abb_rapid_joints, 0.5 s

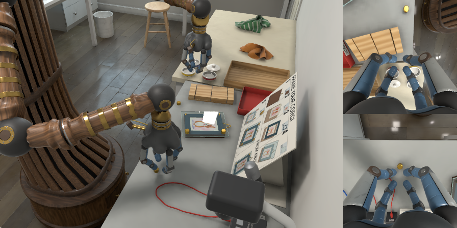R joints 68 49 -84 104 50 -103 -8, 621 -367 53, 0 0 -100, 80 61 0, 33, tips 0 -26 179, 26 0 179, 0 26 179, -27 0 179. L joints 46 65 -88 103 66 -98 89, 661 189 123, -1 0 -100, -84 -55 1, 30, tips 0 25 179, 25 0 179, 0 -25 178, -25 0 179. Torso joints 359. Base. Camera 772 -1023 822, -14 76 -63, 98 20 2
T_ROB_R: MoveAbsJ [67.9,48.8,-84.2,104.5,50.5,-103.4,-7.9], vmax, fine, tool0;
T_ROB_R: g_MoveTo 33.2;
T_ROB_R: Set_thumb [0.0,-26.4,179.0];
T_ROB_R: Set_index [26.5,-0.2,178.7];
T_ROB_R: Set_middle [0.4,26.4,178.9];
T_ROB_R: Set_ring [-26.6,0.5,178.9];
T_ROB_L: MoveAbsJ [45.9,65.3,-87.8,103.2,66.4,-97.8,88.6], vmax, fine, tool0;
T_ROB_L: g_MoveTo 30.2;
T_ROB_L: Set_thumb [0.0,25.2,179.2];
T_ROB_L: Set_index [24.6,0.0,179.0];
T_ROB_L: Set_middle [-0.1,-24.6,178.4];
T_ROB_L: Set_ring [-25.5,0.4,179.2];
Set_torso [359.4];
Set_base [0.0,0.0,0.0];

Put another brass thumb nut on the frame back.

T_ROB_R: MoveAbsJ [71.3,49.5,-90.5,106.0,50.5,-99.6,-5.9], vmax, fine, tool0;
T_ROB_R: g_MoveTo 30.8;
T_ROB_R: Set_thumb [0.0,-25.3,179.4];
T_ROB_R: Set_index [25.0,-0.2,178.5];
T_ROB_R: Set_middle [-0.2,25.3,178.8];
T_ROB_R: Set_ring [-25.7,-0.5,178.7];
T_ROB_L: MoveAbsJ [45.9,65.2,-87.9,103.1,66.3,-97.7,88.5], vmax, fine, tool0;
T_ROB_L: Set_thumb [0.0,25.5,179.2];
T_ROB_L: Set_index [23.9,0.0,179.2];
T_ROB_L: Set_middle [-0.1,-24.0,178.6];
T_ROB_L: Set_ring [-25.3,0.3,179.4];
Set_torso [360.4];
